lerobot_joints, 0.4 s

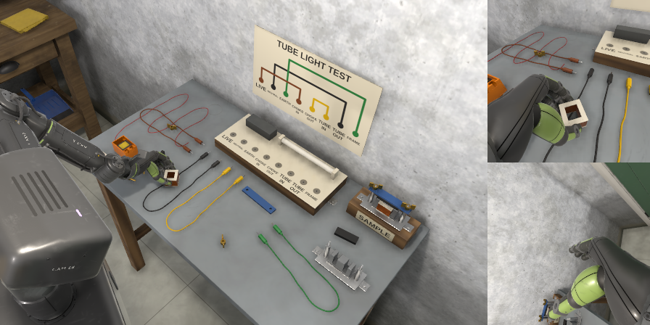R joints 3 42 45 133 -118 77 -75, 430 -389 376, 75 66 -7, 60 -72 -35, 96, tips 15 -12 123, 21 106 124, 4 106 125, -13 107 122, -28 104 102. L joints 55 101 -108 116 -21 -33 173, 344 499 31, 51 -31 -80, -51 -86 1, 37, tips 15 -20 124, 21 -72 125, 4 -73 125, -12 -69 122, -28 -70 109. Torso joints 449. Base. Camera 137 -351 1048, 32 58 -75, 88 -48 1
{"right_j1.pos": 3.1, "right_j2.pos": 41.5, "right_j3.pos": 44.5, "right_j4.pos": 132.6, "right_j5.pos": -117.9, "right_j6.pos": 76.6, "right_j7.pos": -74.8, "right_grip.pos": 100, "right_thumb_x.pos": 14.9, "right_thumb_y.pos": -12.0, "right_thumb_z.pos": 123.1, "right_index_x.pos": 21.1, "right_index_y.pos": 105.6, "right_index_z.pos": 124.2, "right_middle_x.pos": 3.9, "right_middle_y.pos": 106.3, "right_middle_z.pos": 125.3, "right_ring_x.pos": -12.5, "right_ring_y.pos": 106.7, "right_ring_z.pos": 121.6, "right_little_x.pos": -28.2, "right_little_y.pos": 104.4, "right_little_z.pos": 102.2, "left_j1.pos": 54.6, "left_j2.pos": 100.7, "left_j3.pos": -107.5, "left_j4.pos": 115.9, "left_j5.pos": -21.1, "left_j6.pos": -33.0, "left_j7.pos": 172.9, "left_grip.pos": 39, "left_thumb_x.pos": 15.3, "left_thumb_y.pos": -20.5, "left_thumb_z.pos": 123.9, "left_index_x.pos": 20.9, "left_index_y.pos": -72.4, "left_index_z.pos": 125.2, "left_middle_x.pos": 3.8, "left_middle_y.pos": -72.9, "left_middle_z.pos": 125.4, "left_ring_x.pos": -12.5, "left_ring_y.pos": -68.7, "left_ring_z.pos": 122.0, "left_little_x.pos": -27.7, "left_little_y.pos": -69.8, "left_little_z.pos": 109.3, "t1.pos": 449.5, "forward.pos": 0.0, "left.pos": 0.0, "turn_left.pos": 0.0}

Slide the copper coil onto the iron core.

{"right_j1.pos": 3.0, "right_j2.pos": 41.5, "right_j3.pos": 44.5, "right_j4.pos": 132.5, "right_j5.pos": -117.9, "right_j6.pos": 76.6, "right_j7.pos": -74.9, "right_grip.pos": 100, "right_thumb_x.pos": 14.9, "right_thumb_y.pos": -12.0, "right_thumb_z.pos": 123.1, "right_index_x.pos": 21.1, "right_index_y.pos": 105.6, "right_index_z.pos": 124.2, "right_middle_x.pos": 3.9, "right_middle_y.pos": 106.3, "right_middle_z.pos": 125.3, "right_ring_x.pos": -12.6, "right_ring_y.pos": 106.7, "right_ring_z.pos": 121.6, "right_little_x.pos": -28.2, "right_little_y.pos": 104.3, "right_little_z.pos": 102.2, "left_j1.pos": 56.3, "left_j2.pos": 106.4, "left_j3.pos": -103.3, "left_j4.pos": 120.5, "left_j5.pos": -10.7, "left_j6.pos": -30.5, "left_j7.pos": 162.1, "left_grip.pos": 23, "left_thumb_x.pos": 15.9, "left_thumb_y.pos": -37.5, "left_thumb_z.pos": 120.0, "left_index_x.pos": 20.6, "left_index_y.pos": -62.1, "left_index_z.pos": 123.2, "left_middle_x.pos": 3.8, "left_middle_y.pos": -67.6, "left_middle_z.pos": 124.1, "left_ring_x.pos": -12.0, "left_ring_y.pos": -67.2, "left_ring_z.pos": 121.7, "left_little_x.pos": -27.6, "left_little_y.pos": -70.2, "left_little_z.pos": 109.0, "t1.pos": 449.7, "forward.pos": 0.0, "left.pos": 0.0, "turn_left.pos": 0.0}
